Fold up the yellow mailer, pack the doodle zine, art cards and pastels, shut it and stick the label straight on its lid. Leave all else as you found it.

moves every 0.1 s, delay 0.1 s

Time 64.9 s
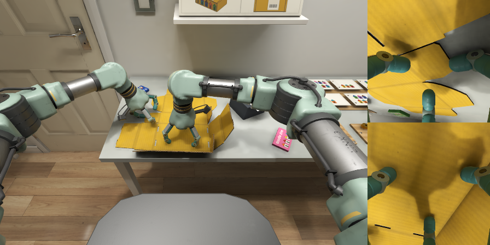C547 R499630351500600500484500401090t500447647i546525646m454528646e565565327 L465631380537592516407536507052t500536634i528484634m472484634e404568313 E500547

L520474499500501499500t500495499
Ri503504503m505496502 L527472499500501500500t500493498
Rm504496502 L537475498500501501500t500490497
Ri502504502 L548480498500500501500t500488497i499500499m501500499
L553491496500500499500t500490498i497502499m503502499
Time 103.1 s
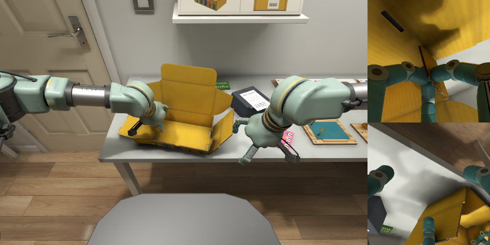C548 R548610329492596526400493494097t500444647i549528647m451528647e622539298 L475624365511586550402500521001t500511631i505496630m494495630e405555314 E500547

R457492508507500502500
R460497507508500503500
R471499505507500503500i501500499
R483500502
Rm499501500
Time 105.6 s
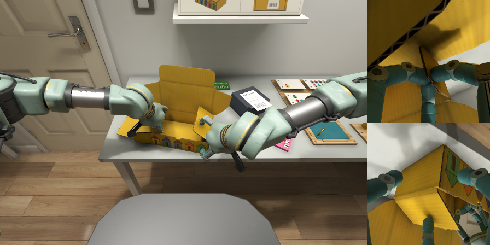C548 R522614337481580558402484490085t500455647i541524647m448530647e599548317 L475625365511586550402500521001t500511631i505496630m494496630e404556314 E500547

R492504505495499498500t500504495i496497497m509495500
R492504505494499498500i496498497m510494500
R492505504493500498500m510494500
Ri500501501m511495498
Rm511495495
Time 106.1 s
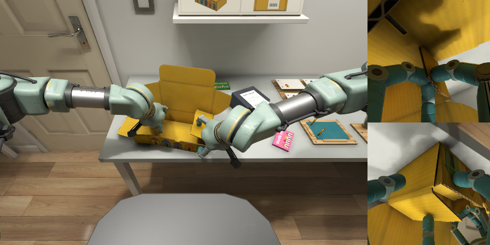C548 R520616339483583553402485491073t500460641i537521644m455525647e596548318 L475625365511586550402500521001t500511631i505496630m494496630e404556314 E500547

Rt500504499i494497499m504498500
Rt500512497i482490494m513493499
Rt500519494i473485489m522488497
R500500500t500513496i480489493m520490497
Rt500503498i493496495m510495499
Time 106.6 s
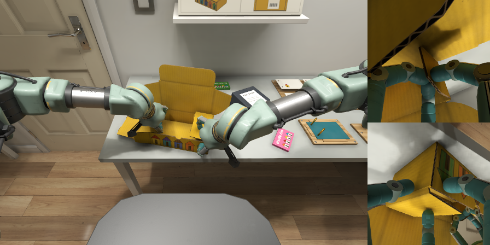C548 R519616339483584551401486491040t500475637i522512639m470516644e595547319 L475625365511586550402500521001t500511631i505496630m494496630e404556314 E500547

Rt500482505i516510502m492506497
Rt500480506i519512503m489507497
Rt500486504i516510503m488508497
Rt500498501i504503501m492505498
Rt500502499i498499500
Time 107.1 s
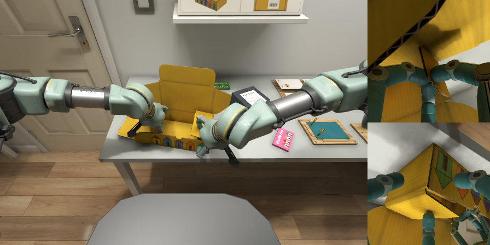C548 R519616339483584551401486491069t500458642i537522642m464521640e595547319 L475625365511586550402500521001t500511631i505496630m494496630e404556314 E500547

Rt500502499m498502500
Rm500501501
Rm501500501
R499501500497499500500t500502499i498499498m505498500
R498505504490497501500m506497499
R497509506483496501500t500503498m506497500
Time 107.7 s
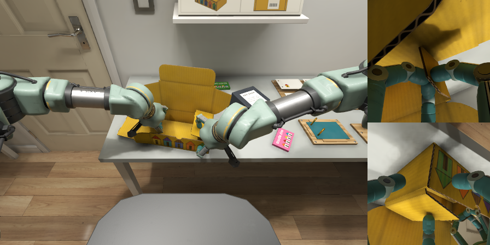C548 R519616339483584551401486491066t500461641i534520641m461522640e595547319 L475625365511586550402500521001t500511631i505496630m494496630e404556314 E500547

R497511508478495500500t500504499i495497499m510494498
R497510507476496498500t500510497i487492496m516490495
R498509506477498494500t500514496i482489494m520488492
R498508503477499490500t500507498i490494497m512493496
R500509501478500488500t500501499i497498499m502498499
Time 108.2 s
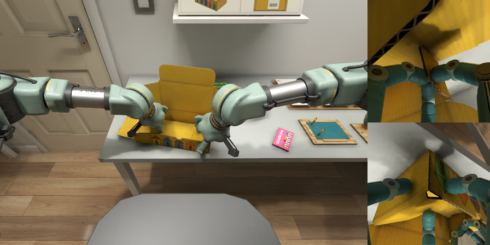C548 R518620341483595528402485490043t500470638i525515638m475515636e595546318 L475625365511586550402500521001t500511631i505496630m494496630e404556314 E500547

R500511500480501487500t500501499i497497498m497501501
R501513498484502489500t500502498i496496498m498501501
R502513497490504491500t500507495i492494490m504497494
R503512495497507494500t500515491i485491489m513491492
R504512494503509496500t500509496i492495495m508495496
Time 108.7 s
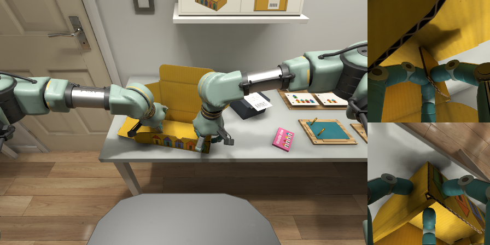C548 R519624340498600505400498494038t500471636i523513635m478513634e585543322 L475625365511586550402500521001t500511631i505496630m494496630e405556314 E500547

R504510494507510498500t500499502i500500503m498501503
R503509494509510499500t500504497i494497497m501499499
R504508494509511499500t500509494i487494492m509493494
R504506493509511499500t500516489i480489484m519488485
R505504493509510499500t500518489i477487481m522486481
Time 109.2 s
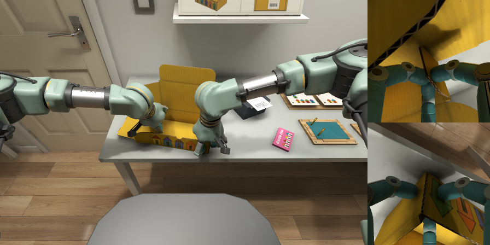C548 R520627338501599511400501505026t500477632i518510631m484511631e583543323 L475625365511586550402500521001t500511631i505496630m493496630e405556314 E500547

R505504493509509499500t500517489m517486484
R505503495508508500500t500519488i479488483m512484489
R504503495i480489484m511484490
R504503495503504500500i480490485m511483490
Ri481492486m511483488
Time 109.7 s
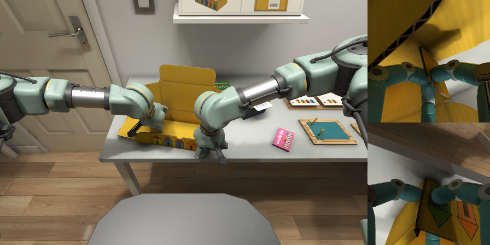C548 R521628337503598521401500516014t500482631i513505627m494511626e582541323 L475625365511586550402500521001t500511631i505496630m494496630e405556314 E500547

R503504497
Ri481493487m512482487
hold
R503505497
Rt500516487m511481486
hold
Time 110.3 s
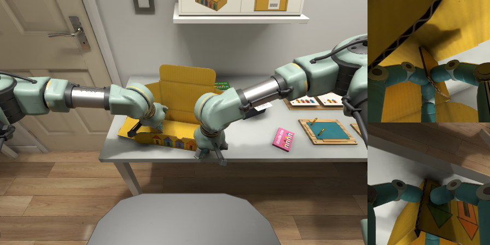C548 R521628337504597522402500518012t500483631i512504628m493511627e582541323 L475625365511586550402500521001t500511631i505496630m493496630e405556314 E500547

hold
hold
Ri482494488m511480486 Lt500488491i487509488m514509488
L501505497t500498498i497502498m503502498
Lt500501500i501500500m499500500
L500503497m499500500
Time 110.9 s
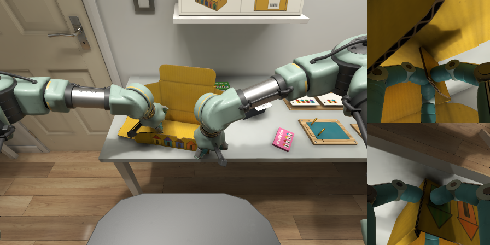C548 R521628336504597522402500518012t500483631i512504627m493510627e582541323 L475625365511586550402500521001t500511631i505495630m493495630e405556314 E500547

Rt500516486i482495488m510479486 L501500498t500502501i502499500m499499500e502498501
L501498498t500503500i502499500m499499500
Lt500505501i506497501m496497501
Lt500505501i506497502m495498501
Rt500517486i483495489m510479485 Lt500502501i507497502
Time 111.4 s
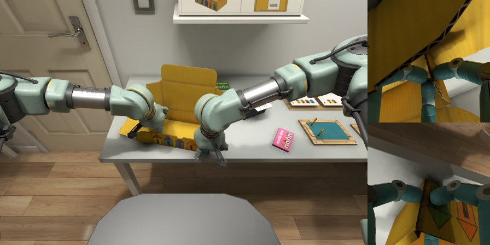C548 R521629336504597522402500518011t500483630i511505627m492509627e582541323 L475626364511586549402500521010t500516632i509493630m490493631e405556314 E500547

Lt500503500i508497502m495498501
L501498499t500502500i508497502m496498501
Ri483496490m510478485 Li507497501
hold
Lt500503500i506498500m497498500
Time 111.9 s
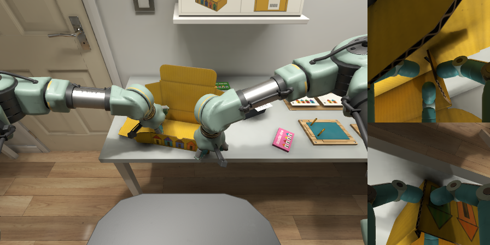C548 R521629336504597522402500518011t500483630i511505627m492509627e582541323 L475626364511586549402500521024t500519632i519489633m484491633e405556314 E500547

L500498499i505498500m497498500
hold
hold
Rt501517485i483497491m509478485 Lt500504500i503498499m497498500
L501497499
Li501499500
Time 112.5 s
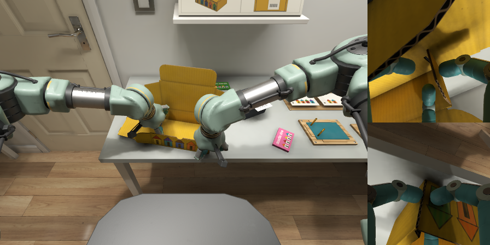C548 R521629336504597522402500517011t500483630i511505627m492509627e582541323 L475626364511586549402500521033t500523632i524487633m480489633e405556314 E500547

hold
L501495497t500503500i502499500m497498500
Ri483498492m509477485 L501479493499502502500
L503461488498504504500t500503500i503498500m497498500
Rt501518484 L510450486495510508500
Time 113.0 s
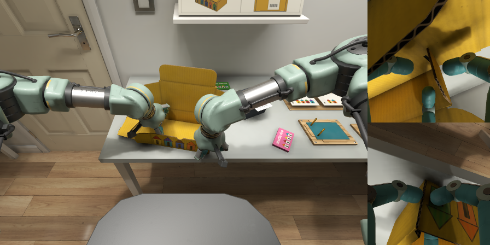C548 R521629336504597522402500517011t500483630i511505627m492509627e582541323 L475625364511587549402500521040t500528632i525486632m477486633e405555314 E500547

L520451484491516512500t500502501i504498501m498499500
R502504500 L533464486487522516500
L545477487484526518500t500503500i501499500m498499500
Ri485498493m510477484 L553488487483529519500i499500500m498499500
L558493487482530519500t500502501i500500501m498499501
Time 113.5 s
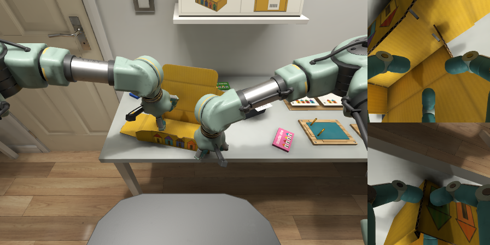C548 R521629336504597522402500518011t500483630i510505627m491508628e582541323 L483610359506593537409490540047t500530633i529484633m474485633e414539317 E500547

L559497487482530518500
L560500487481530518500t500501501i501499502m498499502
L559507489481531516500t500501501
L555512491481530514500t500501501
L540512494485523509500t500501501
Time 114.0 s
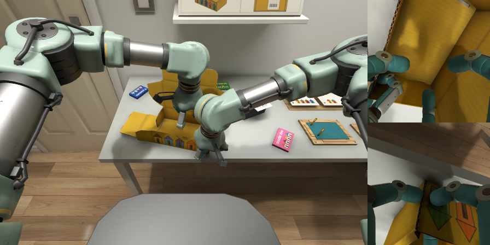C548 R521629336504598522402500518011t500483630i510505627m492508628e582541323 L504609355493599513435485575051t500533634i529483635m471483635e443537323 E500547

L524507496
hold
hold
Rt501518483i486498494m510477483
hold
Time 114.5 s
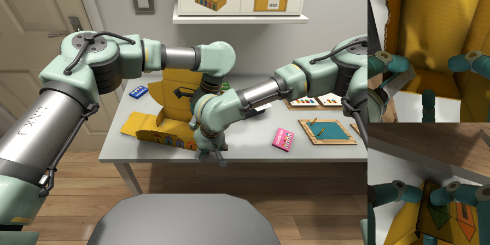C548 R521629336504598522402499518011t500483630i510505627m491508628e582541323 L514612353487599502452492588052t500534635i529483635m471483635e458541323 E500547

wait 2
L498499499
L498499498
hold
Ri486499495
hold
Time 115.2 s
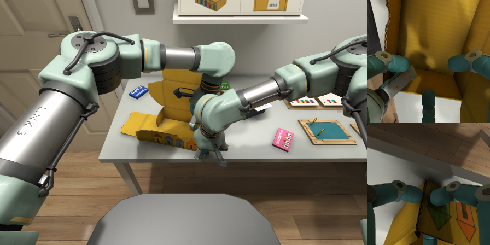C548 R521629336503598522402499518011t500484630i510505627m491508628e582541323 L514612353487599502452492587052t500534635i529483635m471483635e458541323 E500547

hold
L501509500500503501500
L502518501500505501500
R502505499 L503525501500505500500
L502525501500504500500
R501506499 L501525500
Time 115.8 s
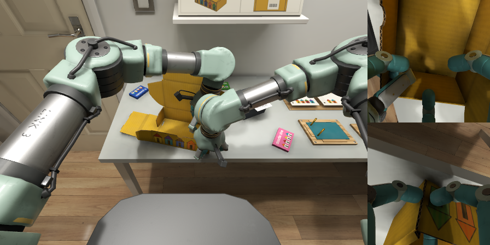C548 R521629336503598522402499518010t500484630i510505627m492508628e582541323 L514616353486599503455492589051t500534635i529483635m472484634e459544324 E500547

R501506500t501517483i487498497m511478482 L499526499m495498503
L498517499m493497506
L496505499m490495509
L496491500m488494511
Rt501516486i487497493m512480482 L497480499m487493511
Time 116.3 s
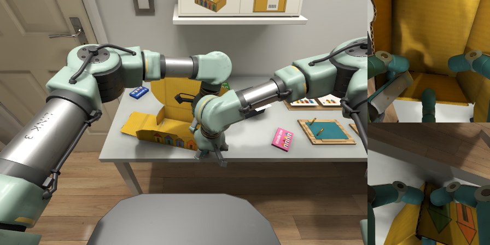C547 R521630337504597522402500518009t500485628i510506629m491506628e582542324 L515618355491600503457493590047t500534635i529483635m477487629e457547325 E500547

L499480499m488494508
Rt501515488i486497492m512480483 Lm491496504
Rt501516487i486496491 Lm500500499
Lm505503496
Lm506503496
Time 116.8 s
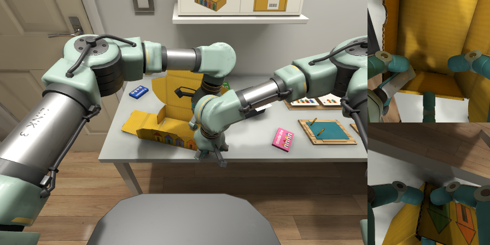C548 R521630336504598522402500518009t500484628i510506630m491506628e582542323 L514612354487599503457492590057t500534635i529483635m464480639e459543324 E500547

hold
L500500499
L500508500500501500500
L500517500500502500500
L500523500500503500500
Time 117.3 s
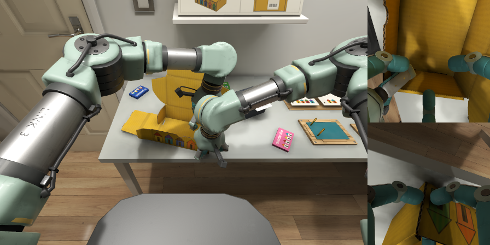C548 R521630336504597522402500518009t500484628i510506630m491506628e582542323 L514612354486599503457492590053t500534635i529483635m470483636e459543324 E500547

L500524500
L500522500
Rt500516488i486495490 L497525500
L493525501m496497505
L489523501m494496507
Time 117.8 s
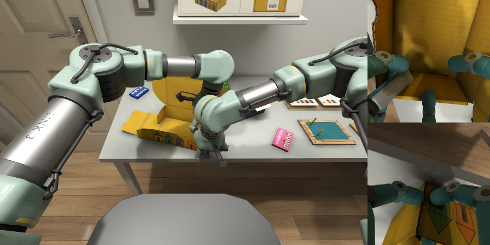C547 R521630337504597522402500518009t500484628i509506630m491506628e582542324 L516617355489599504459492591049t500534635i529483635m475486630e458547325 E500547

L491521500m492495510
Rm512480481 L496520499m491495511
L501520498m491495512
L504520497m491495512
L500521497m488494513
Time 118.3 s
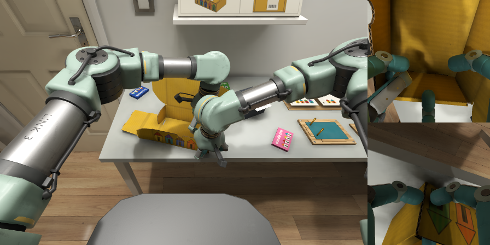C547 R521630337504597522402500518009t500484627i509506629m491506628e582543324 L516618355492600504459493591049t500534635i529483635m475485629e457549325 E500547

L494521499m485492513
Rt500516489i487494489 L488521500m483491513
L486521501m482490513
L490522500m482490511
L496523499
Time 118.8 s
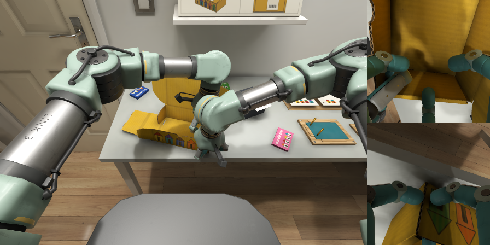C547 R521630337504597522402500518009t500484627i509506629m491506628e582543324 L516617355493600504459494591049t500534635i529483635m475485633e456548326 E500547

Rt500515490m512480480 L503523497m485493509
L506523496
L502523496m484494509
Rt500515491i487493489 L497521497
L494514498m479491509
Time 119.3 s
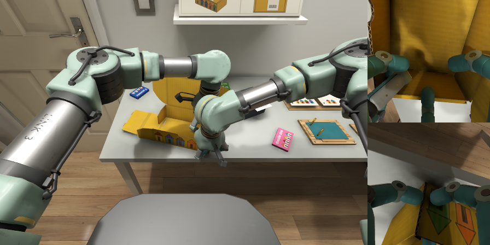C547 R521630337504597522402500518009t500484627i509506629m491506628e582543324 L517617356493600504459494591047t500534635i529483635m477485633e457549326 E500547

L494504499m478490509
L495492499m479490509
L498483498
Rt500514493m513481480 L500483498m483493505
Lm489496501
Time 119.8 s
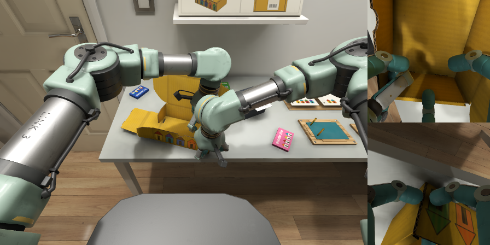C548 R521630336504598522402500518009t500483628i509505628m490505628e582542323 L514615355490599503460493591056t500534635i529483635m465480640e457546325 E500547

Lm497499499
Rt500516490i488494490 Lm505502497
Lm512505495
Lt500501501m513505495
L500500500m509504496
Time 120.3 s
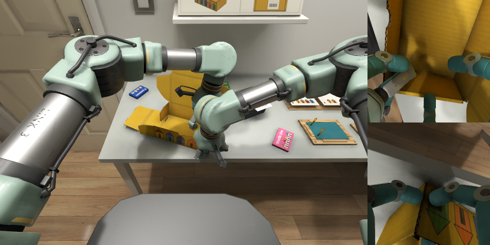C548 R521630336504597522402500519009t500483628i509505628m490505628e582542323 L514612354486599503460492591059t500534635i529483635m461479639e459543323 E500547

L502508500501503500500
L503518501500506500500
L504524501500506500500
L502525501500505500500e506519501
Rt500516491i489493490m514482479 L501523501
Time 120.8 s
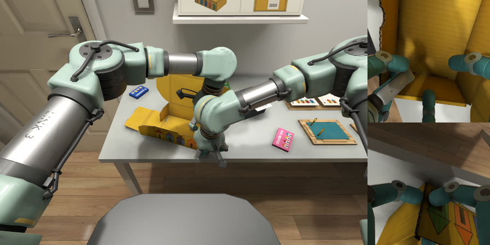C548 R521630336504597522402500518009t500484628i509505628m490505628e581542323 L515616354486599504463492593053t500535636i529483635m471483635e460546324 E500547

L498527500
L493526501m494497505
L490524502m492496508
L491522501t500499499m490495511
L496522499m489495512
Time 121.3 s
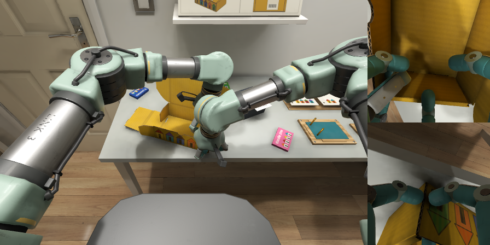C547 R521630337504597522402500518009t500484628i509504628m490506629e582542324 L517618356492600505465493593049t500535636i529483635m476485627e458549325 E500547

Rt500515492i489494492m515481478 L501522497m488495513
L504522496m487495514
L500522497m485494514
Ri490497493m515481476 L495521499m482493514
L493513500
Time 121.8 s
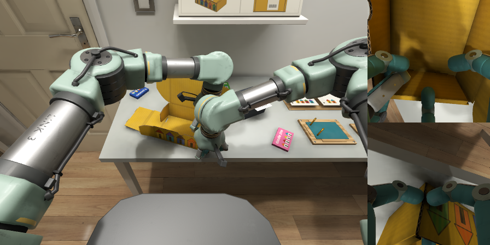C547 R521630337504597522402500518008t500484628i509501627m490506629e582542324 L518618356493600505465493593045t500534635i530483635m480487630e459549325 E500547

Ri490498494m515481475 L493503500m479491512
L494491500m479491511
L496482499m480492508
Rt500514493i490499495m516481475 L499482499m482494505
L501485498m487496501
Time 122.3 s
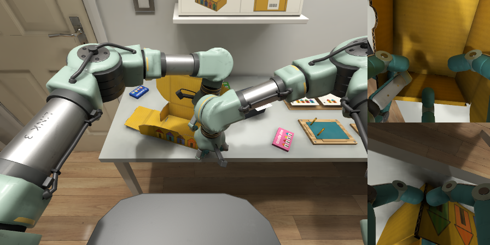C548 R521629336504598522402500519008t500484629i509501626m490506629e582542323 L516615355490599504466493594054t500534635i529483635m468481640e458546324 E500547

Rt500515492i490499496 Lm494498499
Lm500499498
Lm510503495
Lm512504495
L499497499t500501501m510504496
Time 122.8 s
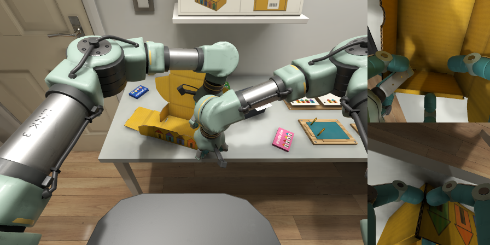C548 R521630336504597522402500519008t500484629i509501626m490506629e582542323 L516612354487599504466491593059t500534635i529483635m460479640e460543323 E500547

R500502499 L498493498
R500501499500499500500i490500496m516481473 L496488497
R501500499500497500500 L496488497500497500500
R503500499500494500500 L497491497500495500500
R504500499501491500500 L498496497500492500500
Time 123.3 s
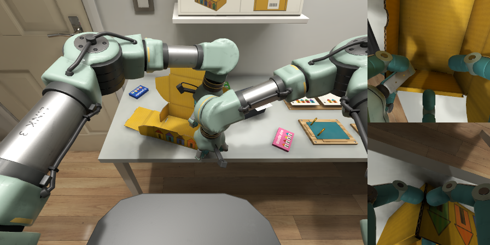C548 R521629336504598522402500518008t500484629i509501627m490506629e582542323 L515610354486599504465491593053t500535636i529483635m470483636e459541323 E500547

R505501499501489500500 L498498497500490500500
R506501500501488500500t500514491i491501497 L497499497500488500500
R506501500500486500500 L496499497500486500500
R506501501500486500500 L496499496500486500500
R506501501500485500500 L496499496500485500500
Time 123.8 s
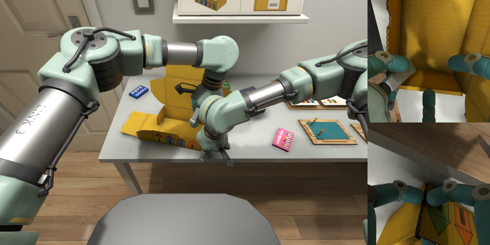C548 R523629336501597523400500505008t500485629i508502627m490506629e585543322 L514609353486599502453491588053t500535636i529483635m470483636e459540323 E500547

R505501501500486500500 L496499497500486500500
R504501501500486500500 L496499497500487500500
R504501501500488500500 L496499497500488500500
R503501501500489500500 L496499498500490500500
Ri491502498m517482472 L497499498
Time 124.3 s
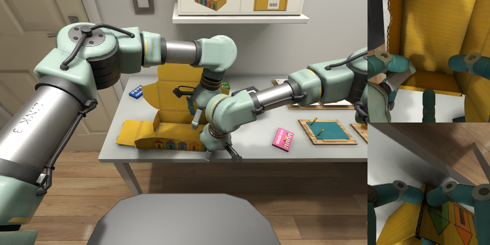C548 R524629337497598522401500488008t500485629i508502627m490506629e590544320 L513609352486599500438491578053t500535636i529483635m470483636e459538323 E500547

L495498498500496499500
L482497496501493497500
R500500500t500512493i492503499m516482473 L467495494501489495500
Rt500511494i494504501m515482475 L456494492501481491500
Rt500508496i497501501m514488482 L453494489501475488500t500499498i500501499m501500498
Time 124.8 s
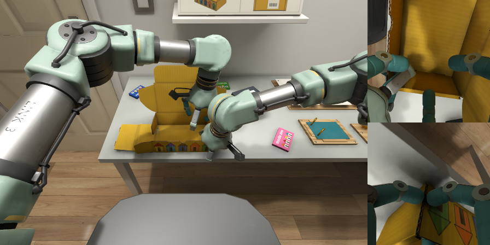C548 R524629337496598522402500481008t500485629i508502627m490506629e591545320 L509608351488599499431492572053t500535636i529483635m470483636e453536323 E500547

R500499500t500503499i498501500m505494495 L454495485500471486500t500498501i496503499m504502499e429491493
Rt500499500i500499499m499500500 L456496482499469486500t500500501i500501499m501500499e429494489
Rt500498500i501500499m498501500 L457497480497468486500t500500499e431498486
R500498499t500499500i500500499m499500500 L458498479496468485500t500500498e430502482
Rt500499500i501501499m499501500 L458498479496468485500i501499500
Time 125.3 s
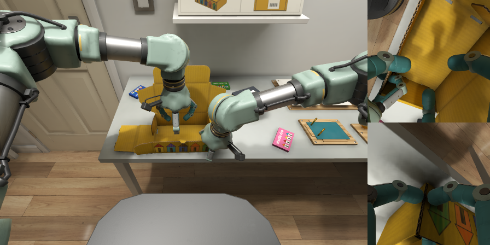C548 R525630337496598522402500481010t500484629i509502628m489507629e592545319 L493607346505600499410505543050t500534636i528484634m472484634e427533319 E500547

R500496499t500496500i504502500m497502500 L459498478496468485500i499500500
R499490499t500492502i510507503m490505502 L461501477496468485500t500499499
R499483499t500495502i508506504m493504503 L464506475495469485500
R498475500t500493502i511508504m491505503 L468513473493469485500
R499470500t500497502i506505503m496502502 L473517473492471486500
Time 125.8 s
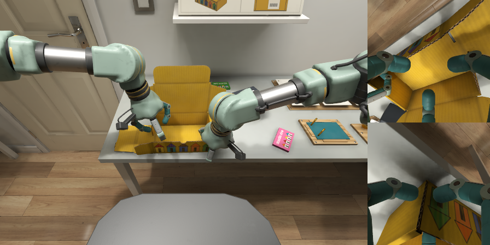C548 R525628337496598522402500481025t500477631i516507629m482511631e592544319 L479607338525597500403525502050t500533634i528484634m471483634e402535309 E500547

R499466501t500493502i508506502m493504501 L482514479493478489500
R500465501500499500500t500493502i507505503m493504502 L490508486
R500466502500495500500i506504502 Li501500500
R500470504499490499500t500497501i505503503m495503503
R499476506498482497500t500498502i503502503m497502503
